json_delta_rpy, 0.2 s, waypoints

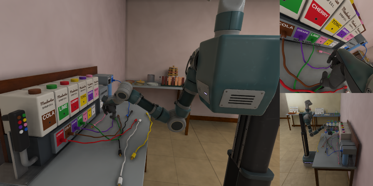R 523 -258 946, 7 -14 -99, 78 -60 14, 16, tips 17 25 106, 17 69 108, 6 43 74, -10 40 66, -21 39 60. Base. Camera 265 538 1290, 10 -97 -23, -99 -11 3

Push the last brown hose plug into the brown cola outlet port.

{"arm": {"position": {"x": 2.3, "y": -40.7, "z": -9.6}, "rotation": {"roll": -6.6, "pitch": 6.2, "yaw": 13.7}, "thumb": {"thumb_x": 0.1, "thumb_y": -0.5, "thumb_z": 0.2}, "index": {"index_x": 0.0, "index_y": 0.5, "index_z": 0.2}, "middle": {"middle_x": 0.0, "middle_y": 0.0, "middle_z": 0.1}, "ring": {"ring_x": -0.1, "ring_y": 0.0, "ring_z": -0.3}, "little": {"little_x": 0.2, "little_y": -0.1, "little_z": 0.1}}}
